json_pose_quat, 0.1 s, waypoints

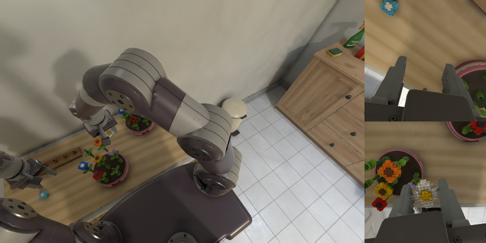R 424 65 284, 17 2 -98, 17 -99 1, 37. L 424 377 174, 0 -1 -100, 43 -90 1, 53. Base. Camera 1 -34 881, 45 -27 -85, -51 -86 0
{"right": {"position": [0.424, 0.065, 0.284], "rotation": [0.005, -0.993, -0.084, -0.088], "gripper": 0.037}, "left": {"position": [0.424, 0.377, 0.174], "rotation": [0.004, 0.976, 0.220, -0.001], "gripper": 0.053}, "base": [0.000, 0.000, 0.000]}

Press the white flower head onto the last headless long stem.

{"right": {"position": [0.433, 0.115, 0.282], "rotation": [0.001, -0.995, -0.049, -0.086], "gripper": 0.000}, "left": {"position": [0.431, 0.424, 0.141], "rotation": [0.000, 0.964, 0.267, -0.001]}}
